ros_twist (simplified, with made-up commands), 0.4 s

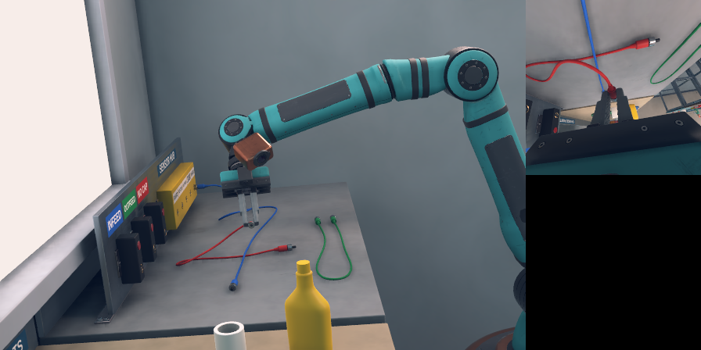R 688 353 89, -28 60 -75, -91 -43 1, 13. Camera 123 1679 507, 36 -91 -22, -93 -35 -10

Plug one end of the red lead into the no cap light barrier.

twist: {linear: {x: 0.055, y: 0.006, z: 0.001}, angular: {x: -0.02, y: 0.00, z: -0.71}}
gripper: {position: 0.001}
